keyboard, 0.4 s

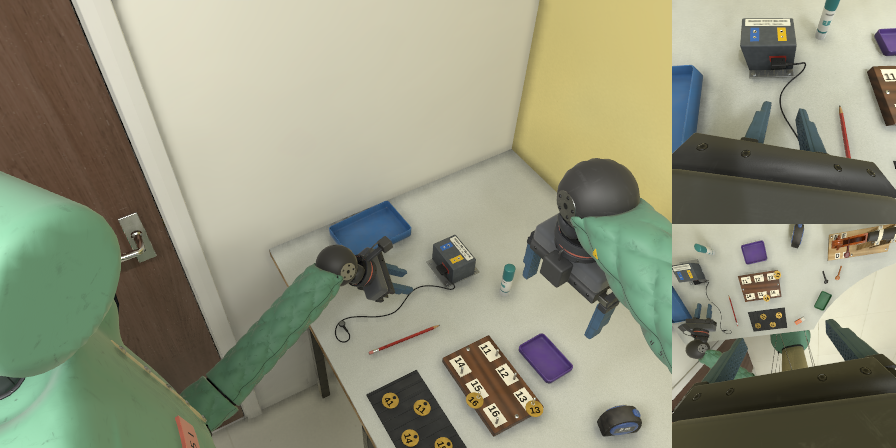R 264 754 501, 0 100 0, 52 0 -85, 110. L 73 1182 849, 70 67 25, 23 13 -97, 36. Camera 1242, -5 75 66, 100 7 0

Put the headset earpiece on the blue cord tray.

L> a40 f1 s21 i2 e10 j12
